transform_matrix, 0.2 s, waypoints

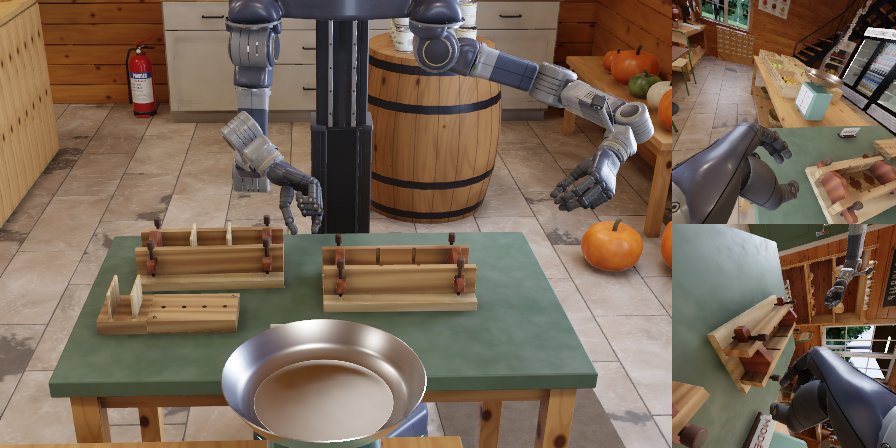R 474 -94 148, 65 8 -76, -10 99 2, 14, tips 15 27 125, 15 67 126, 7 43 74, -10 40 66, -22 40 59. L 479 421 211, -1 -78 -62, -100 0 1, 31, tips 15 -24 125, 24 -69 125, 6 -70 125, -10 -40 66, -21 -40 59. Base. Camera 2015 -79 895, -90 3 -43, 3 100 0
right matrix: -0.754 -0.102 0.649 0.474 -0.067 0.995 0.078 -0.094 -0.653 0.016 -0.757 0.148; gripper: 0.014; thumb: 0.015 0.027 0.125; index: 0.015 0.067 0.126; middle: 0.007 0.043 0.074; ring: -0.010 0.040 0.066; little: -0.022 0.040 0.059
left matrix: 0.001 -1.000 -0.007 0.479 -0.620 0.005 -0.785 0.421 0.785 0.005 -0.620 0.211; gripper: 0.031; thumb: 0.015 -0.024 0.125; index: 0.024 -0.069 0.125; middle: 0.006 -0.070 0.125; ring: -0.010 -0.040 0.066; little: -0.021 -0.040 0.059
base: 0.000 0.000 0.000

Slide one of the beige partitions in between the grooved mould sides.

right matrix: -0.756 -0.088 0.649 0.486 -0.058 0.996 0.068 -0.147 -0.652 0.014 -0.758 0.145; thumb: 0.014 0.027 0.125; middle: 0.006 0.043 0.074; little: -0.022 0.039 0.059
left matrix: 0.003 -1.000 -0.005 0.479 -0.629 0.003 -0.778 0.421 0.778 0.005 -0.629 0.211; index: 0.023 -0.070 0.125; middle: 0.007 -0.070 0.125; little: -0.022 -0.040 0.058
base: 0.001 0.001 0.000
